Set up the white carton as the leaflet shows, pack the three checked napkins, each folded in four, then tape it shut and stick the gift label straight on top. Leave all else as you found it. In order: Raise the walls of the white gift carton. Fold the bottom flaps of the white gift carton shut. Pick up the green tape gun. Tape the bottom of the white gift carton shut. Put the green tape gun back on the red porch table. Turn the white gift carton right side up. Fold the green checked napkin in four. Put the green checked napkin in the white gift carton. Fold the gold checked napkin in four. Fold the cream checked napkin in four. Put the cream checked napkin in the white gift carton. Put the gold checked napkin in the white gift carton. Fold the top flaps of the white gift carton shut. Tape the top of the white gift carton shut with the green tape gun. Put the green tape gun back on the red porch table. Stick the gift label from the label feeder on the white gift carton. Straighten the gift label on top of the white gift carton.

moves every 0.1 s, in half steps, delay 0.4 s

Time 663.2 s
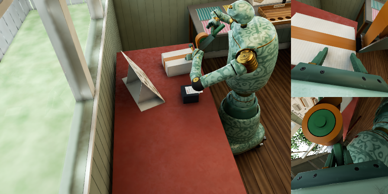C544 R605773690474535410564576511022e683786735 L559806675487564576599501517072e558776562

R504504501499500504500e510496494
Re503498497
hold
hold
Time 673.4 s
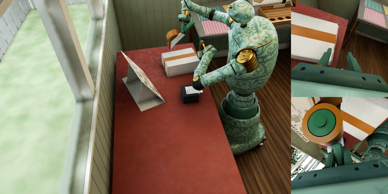C544 R548761692483573434565558548022e614759752 L580800673487565575598500517050e560777566

R452518515524488519500
R452518515524488517500
R454518514524488517500e469510470
R454522514524486519500e471518469
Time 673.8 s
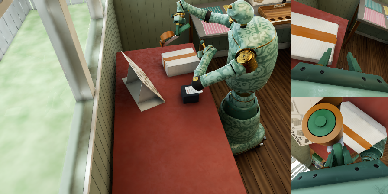C544 R537766695480582446553555564022e605760747 L580800673487565575598500517050e559777566

R456526515522488519500e477520473
R456528515522490517500e479520473
R456528515522488517500e479520471
R456526515522488517500e482522470
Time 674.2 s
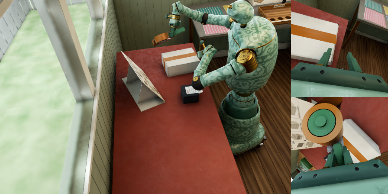C544 R526771698474588460540547579022e598761741 L580800673487565575598500517050e559777566

R456526515522488519500
R455526512522488519500
R454526514524488519500
R454524514524488519500
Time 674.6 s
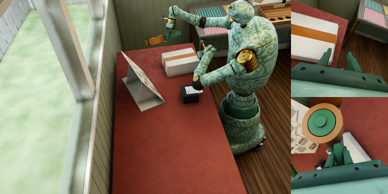C544 R515777702468591473527536589022e593765735 L580800673487565575598500517050e559777566

R454524514522488519500
R456524515522490517500
R456524515522490517500
R454524514522488519500
